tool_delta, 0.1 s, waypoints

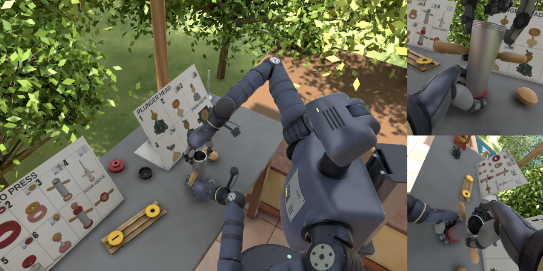R 13 876 772, -1 100 0, -87 -1 -49, 61, tips 15 9 124, 24 85 126, 6 85 126, -10 40 66, -21 39 59. L 19 1019 774, -13 64 76, 98 21 0, 65, tips 19 -14 125, 21 -98 125, 1 -90 130, -10 -40 67, -22 -39 59. Base. Camera 1858, 2 70 71, 100 -3 0

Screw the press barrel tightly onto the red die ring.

R499501501500500501493t500505500i499495500m500495500r500500500l501500500 L499499501500500499485t499486498i500500500m500515499r500500500l500500500 B501500500
